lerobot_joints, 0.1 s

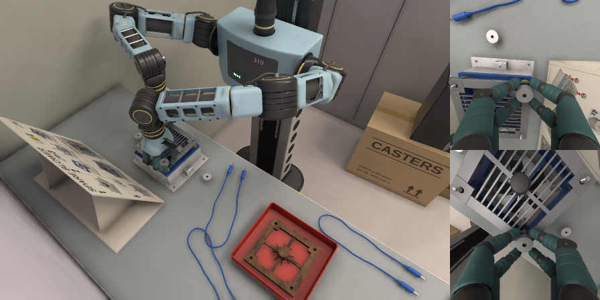R joints 111 48 -96 119 -73 92 -62, 393 -145 109, 0 0 -100, 67 -74 0, 12, tips 19 -14 131, 19 14 131, -19 14 131, -19 -14 132. L joints 116 2 -113 65 -58 83 60, 515 -21 109, 0 0 -100, 100 6 0, 12, tips 19 14 131, 19 -14 131, -19 -14 131, -19 14 131. Torso joints 606. Base. Camera 786 460 806, -47 -41 -78, -63 78 -3
{"right_j1.pos": 110.9, "right_j2.pos": 48.1, "right_j3.pos": -96.1, "right_j4.pos": 118.9, "right_j5.pos": -73.4, "right_j6.pos": 91.6, "right_j7.pos": -61.6, "right_grip.pos": 11, "right_thumb_x.pos": 18.8, "right_thumb_y.pos": -13.8, "right_thumb_z.pos": 131.3, "right_index_x.pos": 18.6, "right_index_y.pos": 14.4, "right_index_z.pos": 131.2, "right_middle_x.pos": -18.6, "right_middle_y.pos": 13.7, "right_middle_z.pos": 131.2, "right_ring_x.pos": -18.6, "right_ring_y.pos": -13.6, "right_ring_z.pos": 131.5, "left_j1.pos": 115.6, "left_j2.pos": 1.9, "left_j3.pos": -112.5, "left_j4.pos": 65.3, "left_j5.pos": -57.7, "left_j6.pos": 82.7, "left_j7.pos": 59.7, "left_grip.pos": 11, "left_thumb_x.pos": 19.0, "left_thumb_y.pos": 13.9, "left_thumb_z.pos": 130.9, "left_index_x.pos": 18.6, "left_index_y.pos": -14.2, "left_index_z.pos": 130.9, "left_middle_x.pos": -18.6, "left_middle_y.pos": -14.0, "left_middle_z.pos": 130.9, "left_ring_x.pos": -18.6, "left_ring_y.pos": 14.3, "left_ring_z.pos": 130.8, "t1.pos": 605.7, "forward.pos": 0.0, "left.pos": 0.0, "turn_left.pos": 0.0}

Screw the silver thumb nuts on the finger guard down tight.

{"right_j1.pos": 107.8, "right_j2.pos": 48.3, "right_j3.pos": -92.7, "right_j4.pos": 119.0, "right_j5.pos": -74.6, "right_j6.pos": 93.5, "right_j7.pos": -101.0, "right_grip.pos": 11, "right_thumb_x.pos": 18.8, "right_thumb_y.pos": -13.7, "right_thumb_z.pos": 131.3, "right_index_x.pos": 18.6, "right_index_y.pos": 14.8, "right_index_z.pos": 131.4, "right_middle_x.pos": -18.6, "right_middle_y.pos": 13.6, "right_middle_z.pos": 131.3, "right_ring_x.pos": -18.6, "right_ring_y.pos": -13.7, "right_ring_z.pos": 131.5, "left_j1.pos": 118.3, "left_j2.pos": 0.6, "left_j3.pos": -116.8, "left_j4.pos": 65.4, "left_j5.pos": -53.1, "left_j6.pos": 80.6, "left_j7.pos": 98.3, "left_grip.pos": 11, "left_thumb_x.pos": 19.0, "left_thumb_y.pos": 13.9, "left_thumb_z.pos": 130.9, "left_index_x.pos": 18.6, "left_index_y.pos": -14.6, "left_index_z.pos": 130.8, "left_middle_x.pos": -18.6, "left_middle_y.pos": -14.0, "left_middle_z.pos": 130.8, "left_ring_x.pos": -18.6, "left_ring_y.pos": 15.0, "left_ring_z.pos": 131.0, "t1.pos": 605.9, "forward.pos": 0.1, "left.pos": 0.2, "turn_left.pos": 0.0}
